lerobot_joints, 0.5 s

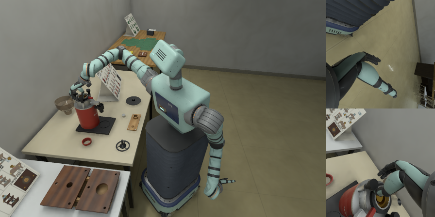R joints -48 105 62 117 95 -80 90, 449 -455 996, 0 0 -100, 86 -51 0, 33, tips 5 18 104, 17 63 105, 3 64 106. L joints -26 -2 23 84 29 -133 -25, -131 395 583, -89 44 7, 31 49 82, 81, tips 13 10 103, 18 -89 104, 3 -90 105. Torso joints 185. Base. Camera 634 542 1633, -53 -58 -62, -77 64 5
{"right_j1.pos": -47.7, "right_j2.pos": 105.3, "right_j3.pos": 62.3, "right_j4.pos": 116.8, "right_j5.pos": 94.8, "right_j6.pos": -80.4, "right_j7.pos": 89.8, "right_grip.pos": 41, "right_thumb_x.pos": 5.1, "right_thumb_y.pos": 17.8, "right_thumb_z.pos": 103.8, "right_index_x.pos": 17.4, "right_index_y.pos": 63.5, "right_index_z.pos": 105.3, "right_middle_x.pos": 3.3, "right_middle_y.pos": 63.7, "right_middle_z.pos": 105.7, "left_j1.pos": -26.4, "left_j2.pos": -1.6, "left_j3.pos": 22.6, "left_j4.pos": 84.4, "left_j5.pos": 29.0, "left_j6.pos": -132.6, "left_j7.pos": -24.5, "left_grip.pos": 100, "left_thumb_x.pos": 12.7, "left_thumb_y.pos": 10.3, "left_thumb_z.pos": 103.3, "left_index_x.pos": 17.8, "left_index_y.pos": -89.0, "left_index_z.pos": 104.3, "left_middle_x.pos": 3.5, "left_middle_y.pos": -89.5, "left_middle_z.pos": 105.2, "t1.pos": 185.4, "forward.pos": 0.0, "left.pos": 0.0, "turn_left.pos": 0.0}

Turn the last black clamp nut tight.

{"right_j1.pos": -47.7, "right_j2.pos": 110.1, "right_j3.pos": 61.0, "right_j4.pos": 113.6, "right_j5.pos": 94.9, "right_j6.pos": -78.3, "right_j7.pos": 90.9, "right_grip.pos": 39, "right_thumb_x.pos": 15.5, "right_thumb_y.pos": 12.7, "right_thumb_z.pos": 104.2, "right_index_x.pos": 17.5, "right_index_y.pos": 63.3, "right_index_z.pos": 105.3, "right_middle_x.pos": 3.3, "right_middle_y.pos": 63.8, "right_middle_z.pos": 105.7, "left_j1.pos": -26.4, "left_j2.pos": -1.7, "left_j3.pos": 22.6, "left_j4.pos": 84.4, "left_j5.pos": 28.9, "left_j6.pos": -132.7, "left_j7.pos": -24.4, "left_grip.pos": 100, "left_thumb_x.pos": 12.7, "left_thumb_y.pos": 10.3, "left_thumb_z.pos": 103.3, "left_index_x.pos": 17.8, "left_index_y.pos": -89.0, "left_index_z.pos": 104.3, "left_middle_x.pos": 3.5, "left_middle_y.pos": -89.5, "left_middle_z.pos": 105.2, "t1.pos": 185.4, "forward.pos": 0.1, "left.pos": 0.2, "turn_left.pos": 0.0}
